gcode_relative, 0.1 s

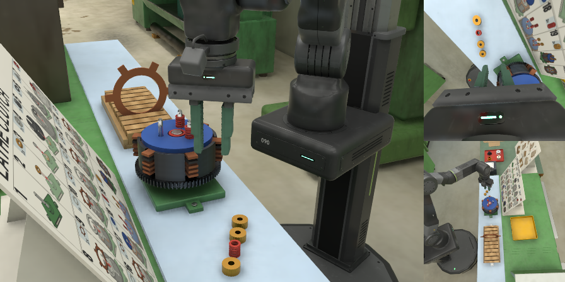R 603 170 138, 0 1 -100, 58 -81 0, 28. Base. Camera 1024 594 429, -64 -64 -43, -71 70 0

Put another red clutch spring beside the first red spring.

G91 G1 X-9.4 Y-22.0 Z5.4
